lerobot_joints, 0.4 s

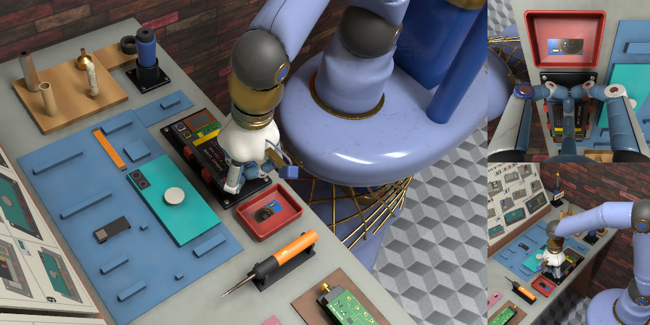R joints -19 10 -6 120 2 51 42, 412 91 27, -1 1 -100, 87 -49 -1, 4, tips 0 -9 133, 10 6 133, -8 5 133. Torso joints 373. Camera 760 442 707, -43 -44 -79, -79 60 10
{"j1.pos": -19.4, "j2.pos": 9.5, "j3.pos": -5.7, "j4.pos": 120.0, "j5.pos": 1.9, "j6.pos": 50.7, "j7.pos": 42.1, "grip.pos": 3, "thumb_x.pos": 0.0, "thumb_y.pos": -9.2, "thumb_z.pos": 132.8, "index_x.pos": 9.9, "index_y.pos": 6.3, "index_z.pos": 132.8, "middle_x.pos": -8.3, "middle_y.pos": 4.8, "middle_z.pos": 132.8, "t1.pos": 372.7}

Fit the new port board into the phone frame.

{"j1.pos": -18.9, "j2.pos": 9.7, "j3.pos": -6.0, "j4.pos": 120.5, "j5.pos": 2.0, "j6.pos": 50.0, "j7.pos": 41.3, "grip.pos": 0, "thumb_x.pos": 0.0, "thumb_y.pos": -5.6, "thumb_z.pos": 130.5, "index_x.pos": 6.2, "index_y.pos": 2.6, "index_z.pos": 130.1, "middle_x.pos": -6.1, "middle_y.pos": 3.7, "middle_z.pos": 131.2, "t1.pos": 372.5}
